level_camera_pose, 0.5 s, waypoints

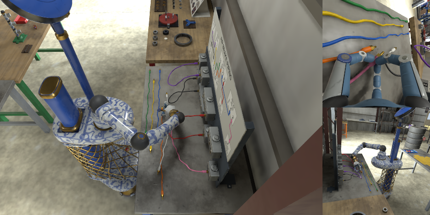R -7 1274 929, -33 59 74, 66 -41 63, 7, tips 0 -13 133, 6 4 128, -12 10 134. Base. Camera 1305, -2 81 59, 100 3 0
R498818482467559574566459563007t500500500i500500500m500500500 B500500500

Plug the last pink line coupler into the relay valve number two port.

R489805478472563573569460561000t500505497i500500501m507493494
